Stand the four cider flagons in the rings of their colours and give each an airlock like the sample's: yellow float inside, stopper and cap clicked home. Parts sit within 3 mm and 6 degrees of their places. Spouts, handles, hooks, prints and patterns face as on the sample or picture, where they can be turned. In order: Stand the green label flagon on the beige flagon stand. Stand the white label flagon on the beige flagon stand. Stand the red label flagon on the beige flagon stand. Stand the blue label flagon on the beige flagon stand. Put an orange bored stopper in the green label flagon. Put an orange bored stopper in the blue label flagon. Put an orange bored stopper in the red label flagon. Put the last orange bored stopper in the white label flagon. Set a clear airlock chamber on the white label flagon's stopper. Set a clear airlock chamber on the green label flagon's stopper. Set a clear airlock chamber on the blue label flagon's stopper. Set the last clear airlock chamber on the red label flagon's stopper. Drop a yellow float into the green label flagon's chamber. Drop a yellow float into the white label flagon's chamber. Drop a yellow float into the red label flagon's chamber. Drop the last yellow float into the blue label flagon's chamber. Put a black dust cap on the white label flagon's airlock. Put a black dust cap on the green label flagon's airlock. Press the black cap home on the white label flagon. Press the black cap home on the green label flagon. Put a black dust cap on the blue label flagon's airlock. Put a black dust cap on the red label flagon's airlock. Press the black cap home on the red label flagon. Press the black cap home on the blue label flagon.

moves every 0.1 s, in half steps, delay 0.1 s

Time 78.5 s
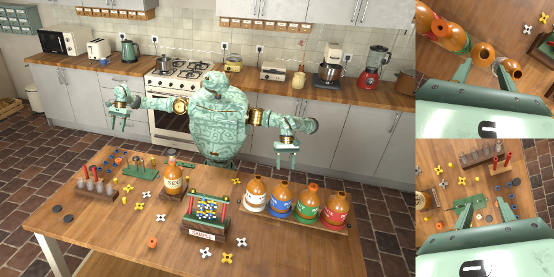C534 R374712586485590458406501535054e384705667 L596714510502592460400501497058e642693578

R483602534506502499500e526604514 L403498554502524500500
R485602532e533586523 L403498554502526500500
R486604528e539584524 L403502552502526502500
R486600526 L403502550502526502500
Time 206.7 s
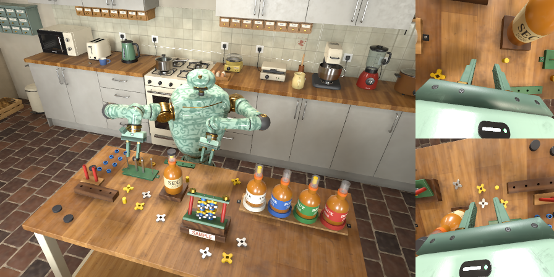C534 R409714523492592462402500521038e367686594 L499742555480588457410501544038e580702597

R473596492500504500500 L423564525495520503500
R475596492500504500500 L432558522497518504500
R475596492 L449546517497514504500
R475596494500504500500 L466530511497508504500
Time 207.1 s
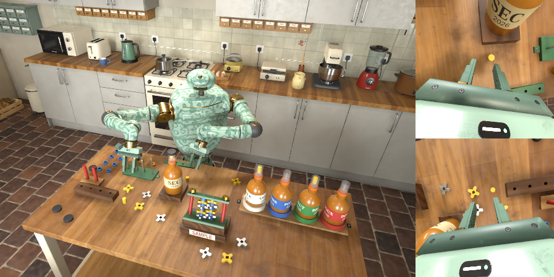C534 R402735521490592462403500525038e363699597 L482757560472586458417500556038e569712594

R477590494 L485512506498504502500
R479584495498502500500 L495504503
R483562495498502500500
R488540496
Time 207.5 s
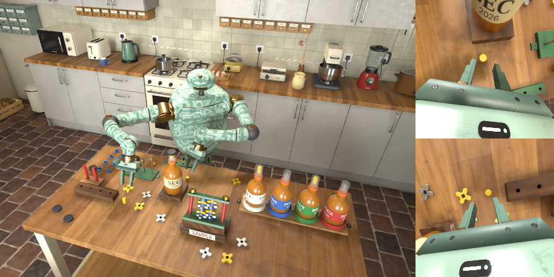C534 R396756519489592463404500528038e362707600 L477761562469585458420500560038e566715593

R496518499
hold
hold
R500498500
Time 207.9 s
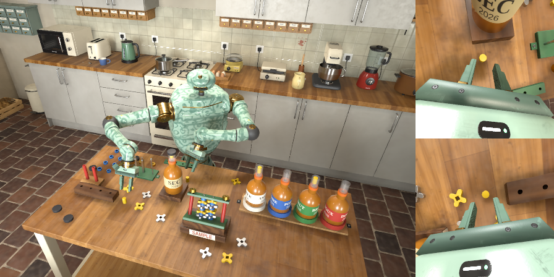C534 R395762519489592462404500528038e362709600 L477761562469585458420500560038e566715593

hold
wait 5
R502498500
hold
R500498502
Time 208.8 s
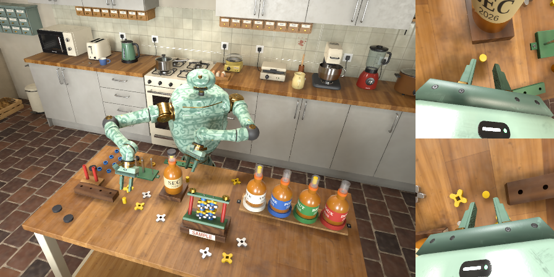C534 R395762518489592462404500528038e362708600 L477761562469585458420500560038e566715593

hold
R500500500 L498500500
R496508489500502498500 L494508489
R489518478 L489516478
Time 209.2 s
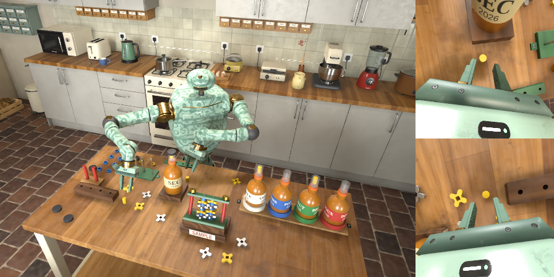C534 R395762518489592462404500528038e362708600 L477762561469585458420500560038e566715593

R486530474 L486526474
R487536476 L485532478
R492532485e511482483 L492530487
R497526495e507496491 L497524495
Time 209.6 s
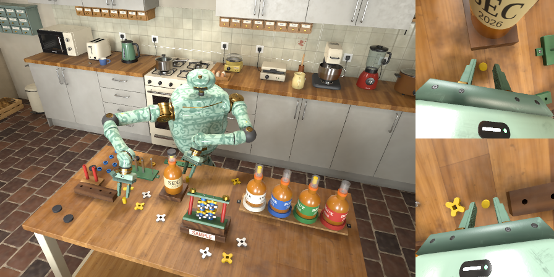C534 R392769513489592463404500529038e364701595 L474768556469585458420500560038e562719593

R500514500e505500497 L500514500
Re502500500 L500504502
hold
R500500502
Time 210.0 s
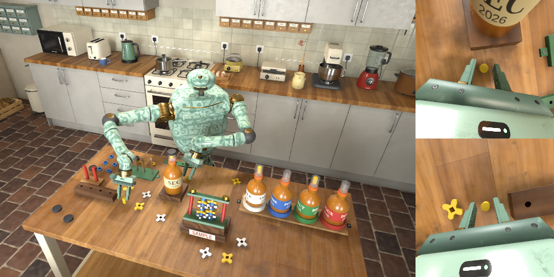C534 R392772512489592462404500529038e365701594 L474771555469585458420500560038e562721593

hold
hold
R500498502500500500476 L500498502500500500476
hold
L500498500
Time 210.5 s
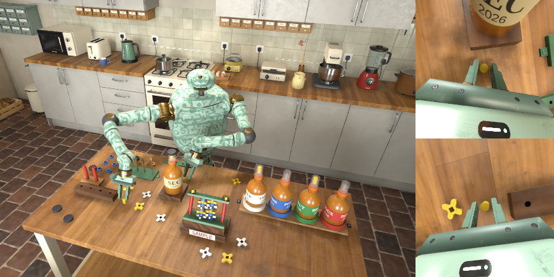C534 R392772512489592462404500529019e364701594 L474771556469585458420500560019e562721593

hold
R502496500 L500496500
R500480500 L500480500
R502460500 L502460500
R508438503500498500500 L512436502500498500500
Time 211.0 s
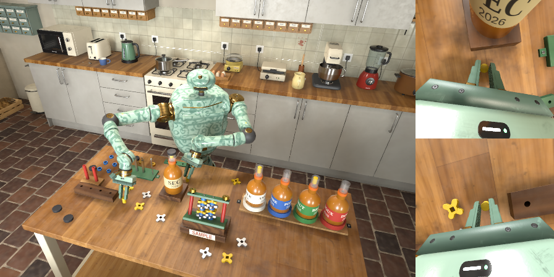C534 R392770512489592462404500529019e364701594 L474769555469585458420500560019e562720593

R513420506500496500500 L522420499500496500500
R528414512500492500500 L545422499502492500500
R546414519500488500500 L565430498502488498500
R557418523502486502500 L578436496500486498500
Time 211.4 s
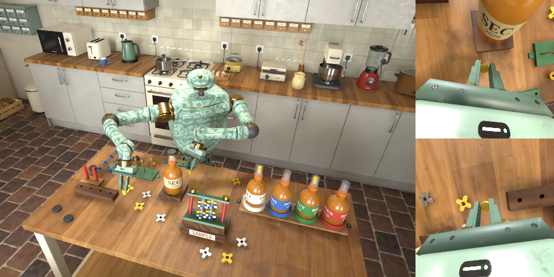C534 R395754514491592462403501525019e363702597 L479753555470585457418500557019e567710593

R563422526502484502500 L586436495500486500500
R563424526500484500500e510464485 L588440495500486500500
R563424526500482500500 L590440495500484498500
R563424526502482500500 L590438495500484498500
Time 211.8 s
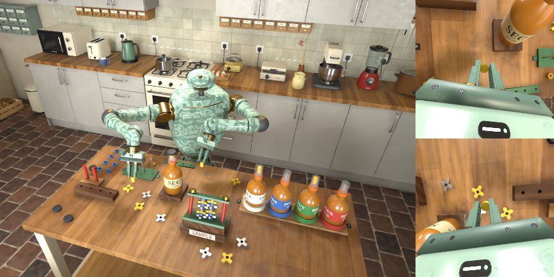C534 R409736518495592461401500514019e365695595 L497739554474585454412500548019e581701598

R563424526502484500500 L590438495500484500500
R563422526500484500500 L590440495500484500500
R563424526500482498500 L588440495500484498500e551474540
R563424526502482498500 L588438495500484498500
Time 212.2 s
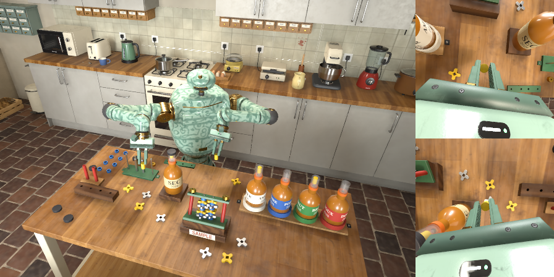C534 R423719524500592461400500501019e369682592 L517725554480585451407500537019e594694606

R561424525502484500500 L588440495500486498500
R563422526500484500500 L590438495500486500500
R563424526500482500500 L587438497500484500500
R561424523500482500500e541446498 L583440496500484498500
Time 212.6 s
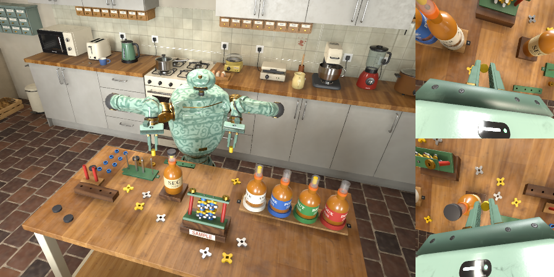C534 R437702530505592462401500487019e376667592 L536712553486585450404500527019e604688616

R561424523500484500500e543450498 L578446496500486498500
R559428523500486498500 L559460497500490500500
R554434520500486498500 L539472498500492500500
R540450516500488500500 L518486499
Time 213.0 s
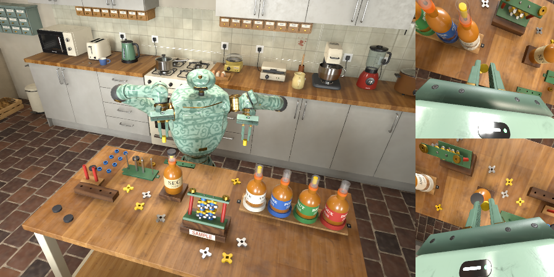C534 R451686535510592463403501474019e386655592 L553700552491585449401500517019e609682624

R525468510500492500500 L504496501
R512484504
R504494503
hold
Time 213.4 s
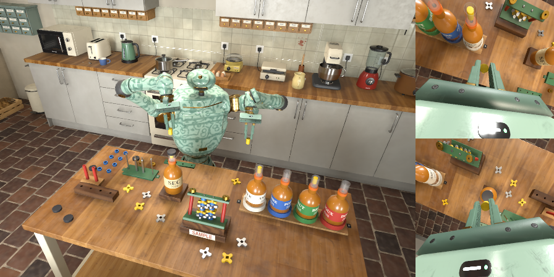C534 R458678537513592464405501468019e391650592 L555699552492585448401500515019e609682625

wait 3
R498500500
R498500502
R498500502
hold
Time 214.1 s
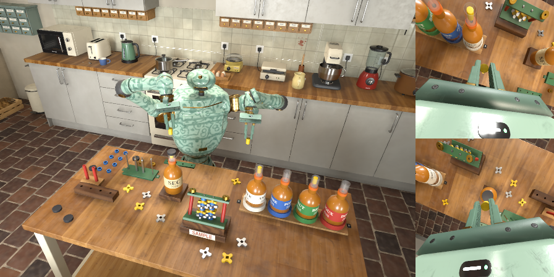C534 R458678537513592464405501468019e391650593 L555699552492585448401500515019e609682625

hold
hold
B501502499
B503506498
B505510497
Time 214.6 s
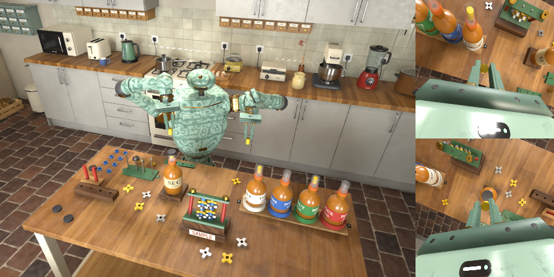C534 R457678537513592464405501468019e392650593 L555699552492585448401500515019e609682624

B507515496
B509519495
B511522493
B512526492
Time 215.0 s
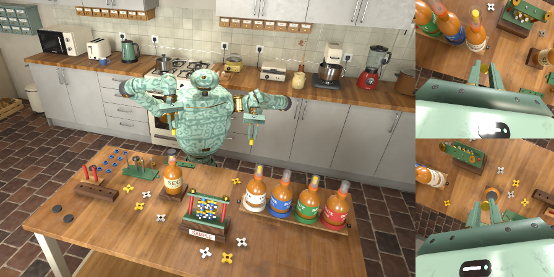C534 R463678537513592464405501470019e397650593 L561699550492585448401500516019e616682622

B514530491
B516533490
B518536489
B520540489
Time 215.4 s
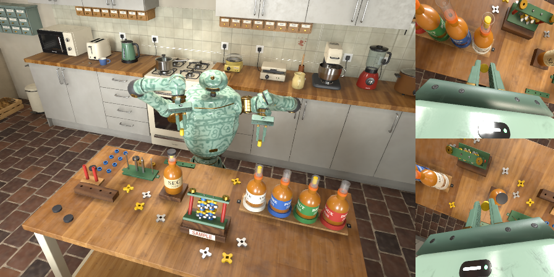C534 R473678536512592463404501472019e409650593 L571699546490585449402500519019e628682617

B521542488
B522544487
B522546486
B523548485
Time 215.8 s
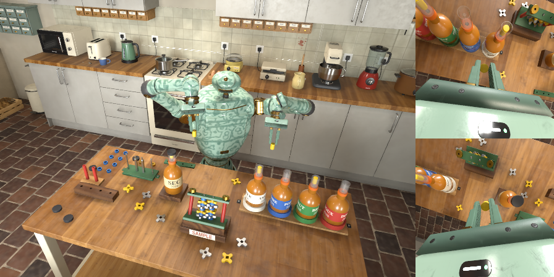C534 R489678533510592463403501476019e427650593 L587699540488585449403500523019e647682608

B525551485
B525551485
B526552484
B526552484
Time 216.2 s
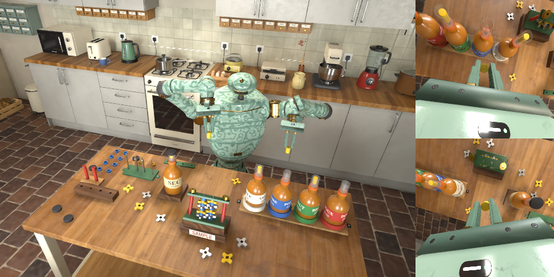C534 R507678530508592462402501480019e448650593 L606699532486585450404500527019e668682597

B526553484
B525552485
B526552485
B526552484
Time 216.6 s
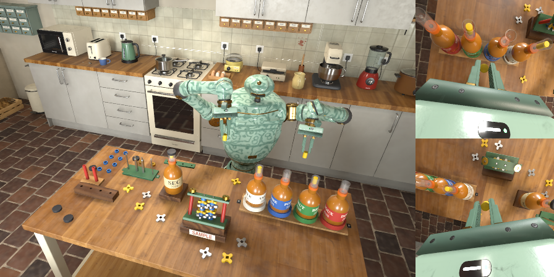C534 R525678525506592462401501485019e470650591 L624699523483585451405500532019e690682585

B524550485
B524548486
B523546486
B522545486
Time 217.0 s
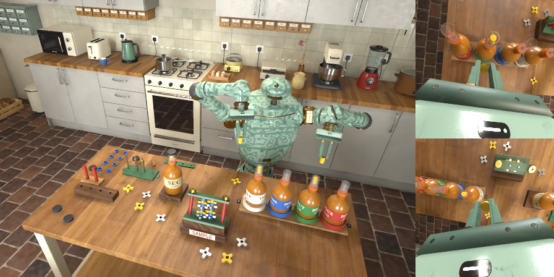C534 R543678520505592462401501490019e491650588 L642699513481585451407500536019e710682572

B521543487
B520541488
B518537489
L498498502 B516534490
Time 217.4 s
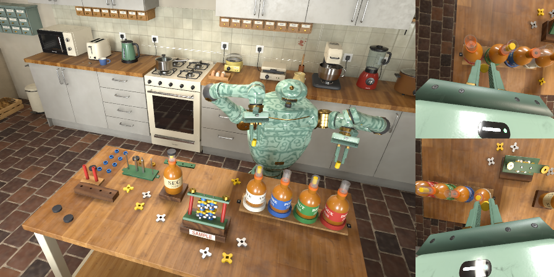C534 R558678515503592462400501494019e508650585 L656699504479585452408500540019e727682560

B515530491
B513526492
B511523493
B509519495
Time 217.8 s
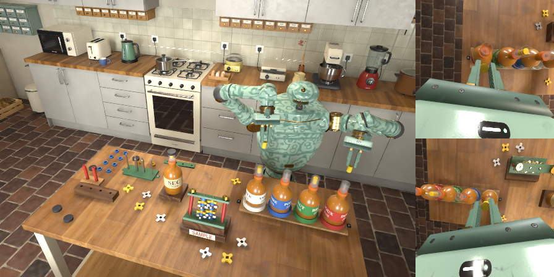C534 R568678511502592462400501496019e521650582 L666699497478585453409500543019e739682551

B507515496
B505511497
B503507498
hold
